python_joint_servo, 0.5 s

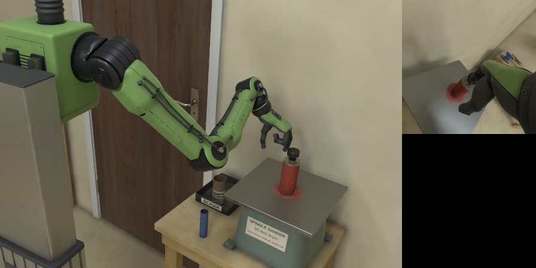R joints 20 36 95 -102 65, 504 -463 389, 0 0 -100, 28 -96 0, 38, tips 15 7 124, 15 76 125, 7 43 74, -10 40 66. Torso joints 893. Base. Camera -687 -791 1057, 79 40 -46, 47 -88 4
arm.servo_j([0.352, 0.620, 1.663, -1.779, 1.138])
arm.gripper.move(0.038)
arm.move_thumb(0.015, 0.007, 0.124)
arm.move_index(0.015, 0.076, 0.125)
arm.move_middle(0.007, 0.043, 0.074)
arm.move_ring(-0.010, 0.040, 0.066)
torso.move(0.893)
base.move(0.000, 0.000, 0.000)

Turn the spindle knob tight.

arm.servo_j([0.394, 0.650, 1.550, -1.753, 1.187])
arm.gripper.move(0.045)
arm.move_index(0.018, 0.091, 0.125)
arm.move_middle(0.007, 0.043, 0.073)
base.move(0.001, 0.000, 0.002)
